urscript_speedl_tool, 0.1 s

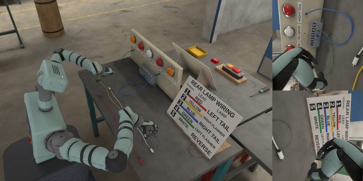R 84 955 745, 35 82 -46, 83 -3 56, 14, tips 14 21 91, 14 58 92, 5 36 62. L -217 957 1313, -20 82 54, -92 3 -39, 14, tips 14 -21 91, 14 -58 91, 5 -37 62. Base. Camera 1089, 0 65 76, 100 1 0

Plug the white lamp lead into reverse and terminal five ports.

speedl(in_tool([0.062, -0.006, 0.094, 0.08, 0.00, 0.10]), a=5) # right
rq_move(210) # right
set_thumb([0.000, 0.000, 0.000]) # right
set_index([0.000, 0.000, 0.000]) # right
set_middle([0.000, 0.000, 0.000]) # right
speedl(in_tool([0.071, -0.004, 0.091, 0.00, 0.00, 0.00]), a=5) # left
rq_move(211) # left
set_thumb([0.000, 0.000, 0.000]) # left
set_index([0.000, 0.000, 0.000]) # left
set_middle([0.000, 0.000, 0.000]) # left
set_base([0.000, 0.000, 0.00])
